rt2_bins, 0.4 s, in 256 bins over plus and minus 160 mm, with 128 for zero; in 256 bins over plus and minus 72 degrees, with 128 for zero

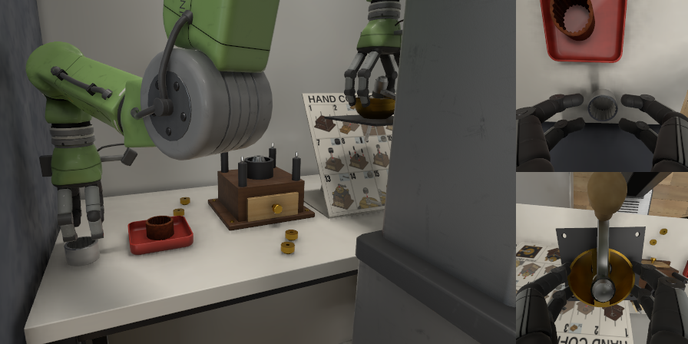R 325 -220 258, 0 0 -100, -8 100 0, 79, tips 19 -48 147, 18 46 147, -18 46 147, -18 -48 147. L 359 339 45, 0 -1 -100, -100 2 -1, 47, tips 19 31 131, 18 -32 131, -18 -31 130, -18 32 131. Base. Camera -238 289 287, 89 -39 -25, -40 -92 0

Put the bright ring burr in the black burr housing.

0 128 128 128 128 128 128 126 128 128 128 128 128 128 128 128 128 128 128 128 126 133 125 128 128 128 161 128 128 128 128 128 128 128 128 128 128 128 128 128 128 128
